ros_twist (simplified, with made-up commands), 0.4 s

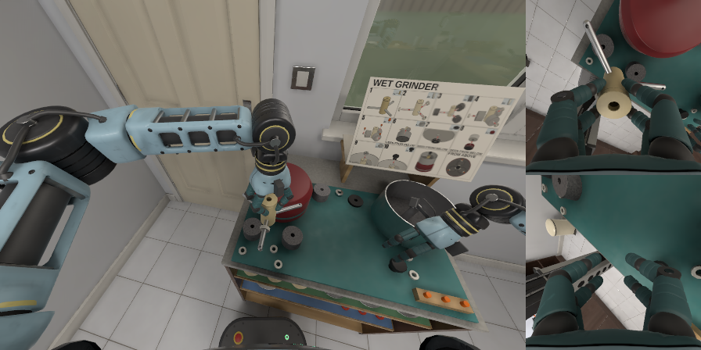R 305 -366 957, -10 53 -84, 30 -79 -54, 31, tips 19 -23 131, 19 24 131, -19 23 131, -19 -24 131. L 383 -20 1070, 0 0 -100, 39 -92 0, 18, tips 19 18 130, 19 -17 130, -19 -16 130, -19 16 130. Base. Camera 133 -3 1443, 68 -1 -73, -1 -100 0

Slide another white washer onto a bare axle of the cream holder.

right_twist: {linear: {x: -0.038, y: -0.122, z: -0.048}, angular: {x: -0.52, y: -0.41, z: 1.03}}
right_gripper: {position: 0.031}
right_thumb: {thumb_x: 0.000, thumb_y: 0.000, thumb_z: 0.000}
right_index: {index_x: 0.000, index_y: 0.000, index_z: 0.000}
right_middle: {middle_x: 0.000, middle_y: 0.000, middle_z: 0.000}
right_ring: {ring_x: 0.000, ring_y: 0.000, ring_z: 0.000}
left_twist: {linear: {x: 0.006, y: 0.000, z: -0.002}, angular: {x: 0.00, y: -0.01, z: -0.42}}
left_gripper: {position: 0.003}
left_thumb: {thumb_x: 0.000, thumb_y: 0.000, thumb_z: 0.000}
left_index: {index_x: 0.000, index_y: 0.000, index_z: 0.002}
left_middle: {middle_x: 0.000, middle_y: 0.000, middle_z: 0.002}
left_ring: {ring_x: 0.000, ring_y: 0.000, ring_z: 0.002}
cmd_vel: {linear: {x: 0.000, y: 0.000}, angular: {z: 0.000}}
